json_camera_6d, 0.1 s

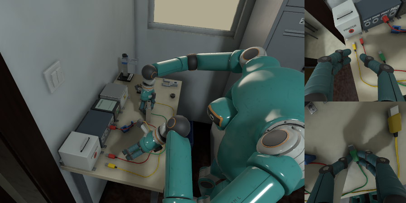R -32 49 1056, -8 79 61, 58 -46 67, 12, tips 0 -16 146, 12 12 147, -12 15 147. L -81 184 731, -69 45 57, 48 -31 82, 20, tips 0 19 146, 12 -18 147, -12 -18 147. Base. Camera 745, 4 -76 -65
{"right": {"position": [-0.032, 0.049, 1.056], "rotation": [-0.808, -0.406, 0.427, 0.584, -0.458, 0.670], "gripper": 0.012, "thumb": [0.000, -0.016, 0.146], "index": [0.012, 0.012, 0.147], "middle": [-0.012, 0.015, 0.147]}, "left": {"position": [-0.081, 0.184, 0.731], "rotation": [-0.548, -0.837, 0.004, 0.477, -0.309, 0.823], "gripper": 0.020, "thumb": [0.000, 0.019, 0.146], "index": [0.012, -0.018, 0.147], "middle": [-0.012, -0.018, 0.147]}, "base": [0.000, 0.000, 0.000]}

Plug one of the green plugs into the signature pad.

{"right": {"position": [-0.032, 0.049, 1.056], "rotation": [-0.808, -0.407, 0.427, 0.584, -0.458, 0.670], "gripper": 0.000, "thumb": [0.000, -0.001, 0.140], "index": [0.012, 0.004, 0.143], "middle": [-0.012, 0.004, 0.143]}, "left": {"position": [-0.081, 0.184, 0.731], "rotation": [-0.548, -0.836, 0.004, 0.477, -0.309, 0.823], "gripper": 0.020, "thumb": [0.000, 0.019, 0.146], "index": [0.012, -0.018, 0.146], "middle": [-0.012, -0.018, 0.146]}, "base": [0.000, 0.000, 0.000]}
